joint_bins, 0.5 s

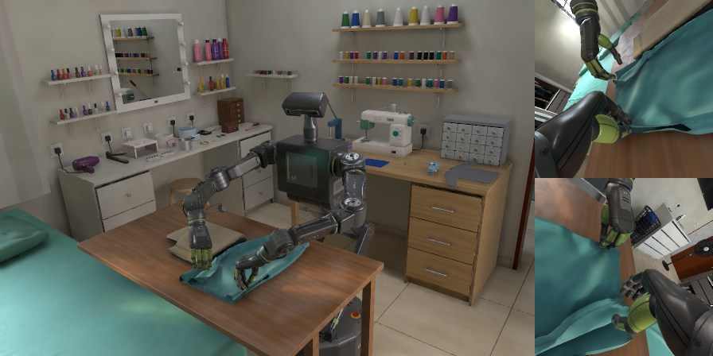R joints 79 12 -70 47 84 -60 -33, 667 -38 854, 9 -5 -99, 50 87 0, 41, tips 15 18 124, 21 75 125, 4 75 125, -12 76 122, -28 78 110. L joints 77 30 -79 56 112 -53 -59, 643 135 819, 14 -11 -98, -34 93 -15, 0, tips 15 -40 125, 21 -52 126, 3 -49 126, -12 -47 122, -28 -49 109. Torso joints 323. Base. Camera 1533 998 1644, -72 -60 -34, -62 78 -5

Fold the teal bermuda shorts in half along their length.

127 124 129 120 129 130 122 111 128 128 128 128 128 128 128 128 128 128 128 128 128 128 128 128 128 128 128 128 128 128 0 128 128 128 128 128 128 128 128 128 128 128 128 128 128 128 128 128 128 128
